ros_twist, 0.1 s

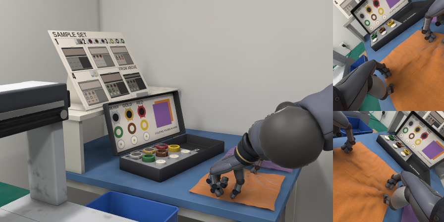R 593 6 13, -2 6 -100, 92 40 0, 20, tips 16 35 121, 23 70 124, 6 70 123, -10 40 62, -21 40 57. L 540 202 13, 1 -7 -100, -99 -12 0, 23, tips 16 -33 121, 23 -71 124, 6 -71 123, -10 -40 63, -21 -39 57. Base. Camera 27 961 432, 69 -70 -20, -71 -70 0

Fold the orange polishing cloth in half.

right_twist: {linear: {x: 0.000, y: 0.000, z: 0.000}, angular: {x: 0.00, y: 0.00, z: 0.00}}
right_gripper: {position: 0.015}
right_thumb: {thumb_x: 0.002, thumb_y: -0.018, thumb_z: 0.015}
right_index: {index_x: 0.000, index_y: 0.000, index_z: 0.000}
right_middle: {middle_x: 0.000, middle_y: 0.000, middle_z: 0.000}
right_ring: {ring_x: 0.000, ring_y: 0.000, ring_z: 0.000}
right_little: {little_x: 0.000, little_y: 0.000, little_z: 0.000}
left_twist: {linear: {x: -0.005, y: 0.006, z: 0.002}, angular: {x: 0.00, y: 0.00, z: 0.00}}
left_gripper: {position: 0.039}
left_thumb: {thumb_x: 0.002, thumb_y: -0.020, thumb_z: -0.002}
left_index: {index_x: 0.005, index_y: 0.032, index_z: -0.002}
left_middle: {middle_x: 0.000, middle_y: 0.025, middle_z: -0.007}
left_ring: {ring_x: 0.000, ring_y: 0.000, ring_z: 0.000}
left_little: {little_x: 0.000, little_y: 0.000, little_z: 0.000}
cmd_vel: {linear: {x: 0.000, y: 0.000}, angular: {z: 0.00}}
